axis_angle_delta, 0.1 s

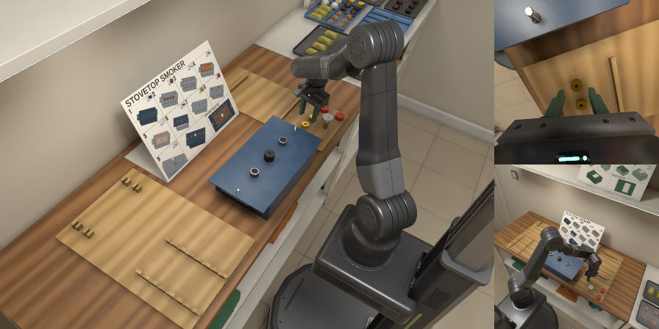R 445 -344 65, 0 0 -100, 97 -24 0, 46. Base. Camera 95 743 1036, 31 -58 -75, -84 -54 7

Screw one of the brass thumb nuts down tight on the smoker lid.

position: 0.0 0.0 -0.7; rotation: 0.27 0.43 0.86 0.4
base: 0.0 0.0 0.0
